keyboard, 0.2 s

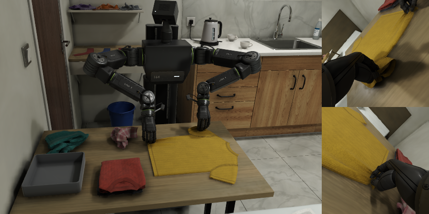R -26 714 1160, -1 100 1, 17 1 -99, 0, tips 13 38 102, 21 47 105, 3 48 105, -10 42 102, -24 45 92. L 217 708 1282, -1 100 1, 3 -1 100, 0, tips 11 -40 102, 20 -46 106, 4 -48 106, -10 -41 102, -23 -42 92. Base. Camera 1489, 1 42 91, 100 -2 0

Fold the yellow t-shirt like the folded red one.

R> d1 r6 s2 i1 L> d1 r15 s6 i1 q1
